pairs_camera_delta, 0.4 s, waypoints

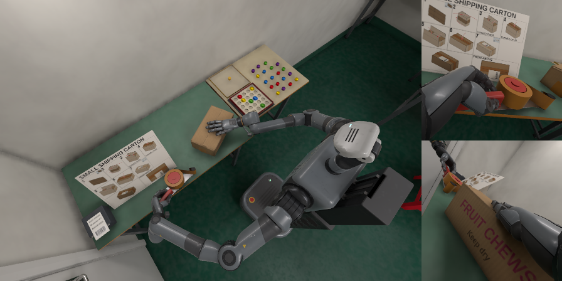R 63 -49 1239, -46 40 79, -89 -12 -45, 28, tips 58 103 74, 33 143 96, 6 153 101, -22 144 96. L -237 297 1080, 45 -28 84, 80 54 -25, 16, tips 18 -33 123, 25 -66 124, 6 -64 124, -14 -63 121. Base. Camera 1968, -2 -40 -92

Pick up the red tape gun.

R: position x=+1 y=+2 z=+9 rotation rx=+0.6 ry=+1.4 rz=-0.6 grip=-2 thumb thumb_x=+0 thumb_y=+0 thumb_z=+0 index index_x=-1 index_y=-4 index_z=+4 middle middle_x=+0 middle_y=-2 middle_z=+2 ring ring_x=+0 ring_y=-1 ring_z=+2 | L: position x=+1 y=-9 z=-11 rotation rx=+0.3 ry=+0.1 rz=-0.1 grip=-15 thumb thumb_x=+4 thumb_y=-32 thumb_z=-16 index index_x=-2 index_y=+20 index_z=-7 middle middle_x=+0 middle_y=+10 middle_z=-4 ring ring_x=+1 ring_y=+5 ring_z=-1
